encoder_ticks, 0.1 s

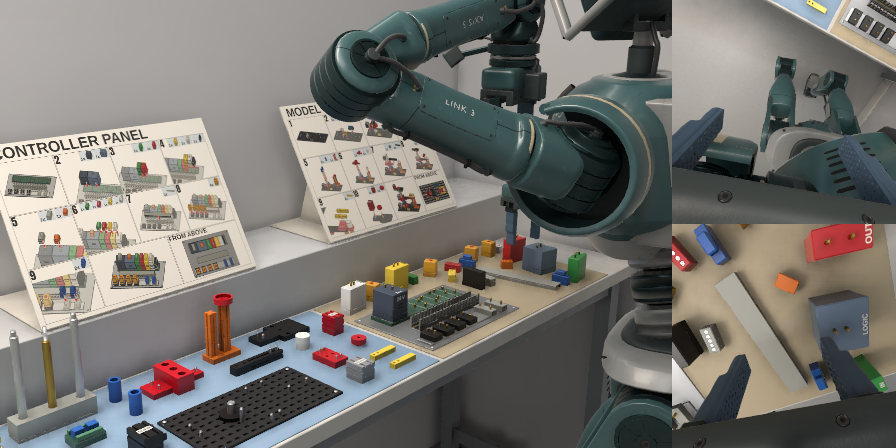R joints 83 90 -102 116 -99 73 -132, 334 -428 896, 1 0 -100, -36 -93 0, 68. L joints 118 43 -56 140 -35 103 -70, 165 154 1195, 0 0 -100, 0 -100 0, 110. Torso joints 423. Base. Camera -240 1248 1416, 52 -81 -28, -84 -54 0
2996,3074,889,3366,927,2879,546,68,3393,2542,1406,3641,1654,3218,1253,110,423,0,0,2048

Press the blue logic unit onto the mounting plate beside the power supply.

2978,3132,895,3316,944,2860,447,68,3393,2542,1405,3641,1653,3218,1252,110,423,0,0,2048
